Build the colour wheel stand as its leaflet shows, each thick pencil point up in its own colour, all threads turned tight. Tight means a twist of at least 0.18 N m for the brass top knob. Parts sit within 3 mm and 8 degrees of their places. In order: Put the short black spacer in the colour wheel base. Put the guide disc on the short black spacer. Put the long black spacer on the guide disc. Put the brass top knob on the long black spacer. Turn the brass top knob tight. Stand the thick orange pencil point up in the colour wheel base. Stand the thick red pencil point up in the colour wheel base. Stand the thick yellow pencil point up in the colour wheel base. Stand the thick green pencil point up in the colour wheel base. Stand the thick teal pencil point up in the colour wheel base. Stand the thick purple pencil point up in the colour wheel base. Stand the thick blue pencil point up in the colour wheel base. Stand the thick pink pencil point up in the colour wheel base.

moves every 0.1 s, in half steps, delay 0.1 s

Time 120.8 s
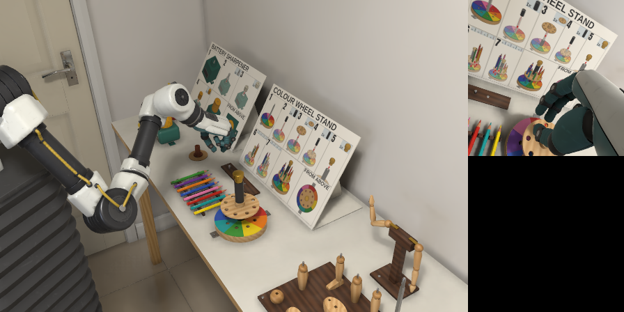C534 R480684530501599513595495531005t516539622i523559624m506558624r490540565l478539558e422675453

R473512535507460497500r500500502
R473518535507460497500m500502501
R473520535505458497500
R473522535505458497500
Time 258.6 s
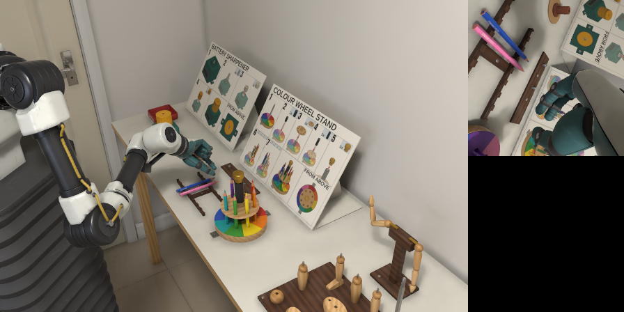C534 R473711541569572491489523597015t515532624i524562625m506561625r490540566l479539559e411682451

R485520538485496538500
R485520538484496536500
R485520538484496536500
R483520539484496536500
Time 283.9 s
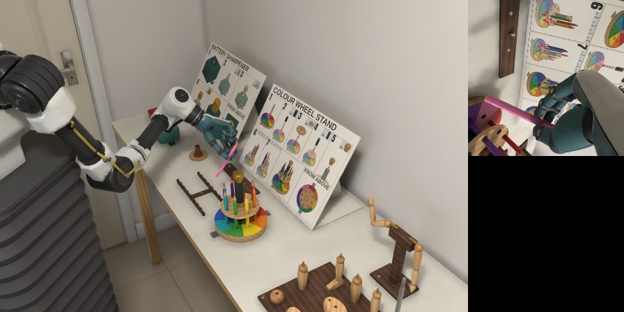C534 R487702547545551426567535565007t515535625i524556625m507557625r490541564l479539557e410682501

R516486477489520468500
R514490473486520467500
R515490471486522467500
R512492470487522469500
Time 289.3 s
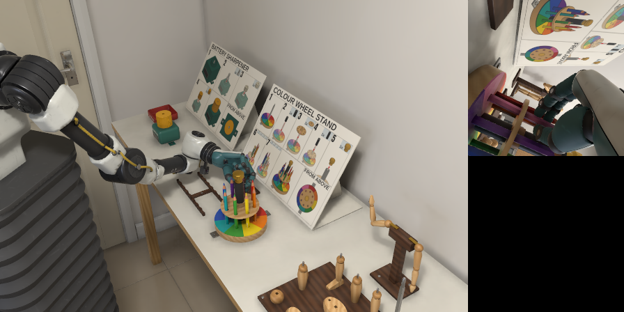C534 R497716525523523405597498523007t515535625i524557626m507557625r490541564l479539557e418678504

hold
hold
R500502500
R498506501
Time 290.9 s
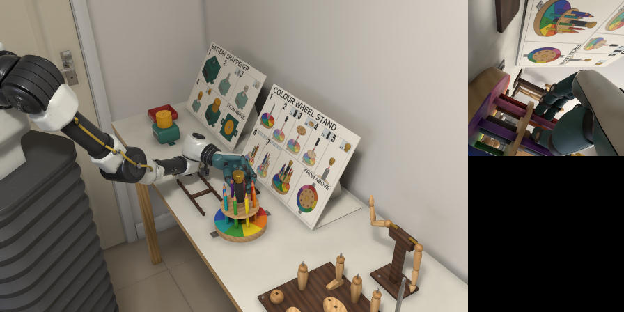C534 R497718525523523405597498523014t515532625i524561626m507561625r490541565l478539559e418678505

R487468546t500482500i500518500m500519501
R485454556502500499500m499516500
R482442564
R480434565
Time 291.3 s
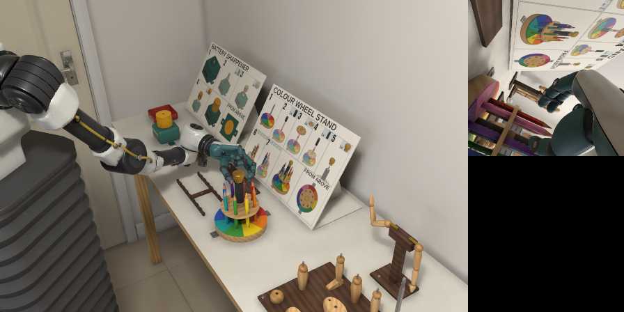C534 R495712534523523406597498523045t515517625i524577626m507577626r490540566l478539559e418675512

R480430565
R483436557
R486444549
R489462532
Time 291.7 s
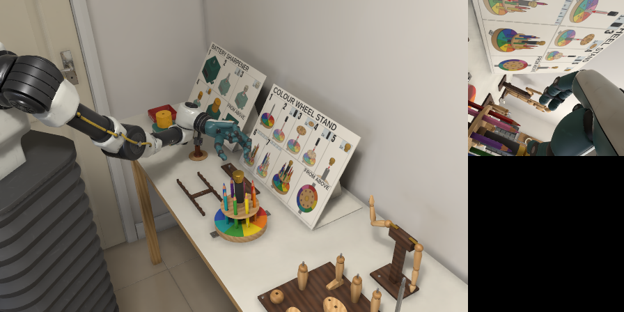C534 R491700547523524406597497523050t515514625i524579626m506579625r490540566l478539559e417669521

R494478514
hold
hold
hold
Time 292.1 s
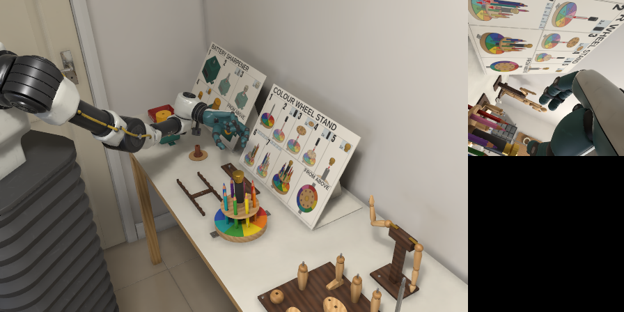C534 R490695552523524406597498523050t515514625i524579626m506579625r490540566l478539559e417667525

hold
hold
hold
hold
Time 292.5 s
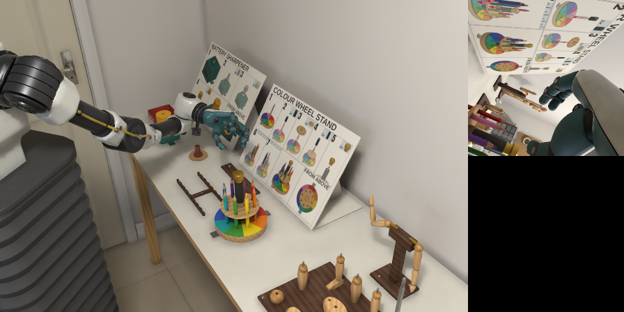C534 R490695551523524406597498523050t515514625i524579626m506579625r490540566l478539559e417667525

hold
hold
hold
hold
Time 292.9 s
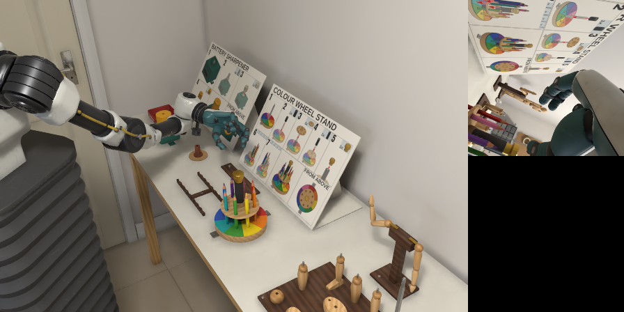C534 R490695551523524406597498523050t515514625i524579626m506579625r490540566l478539559e417667525

done
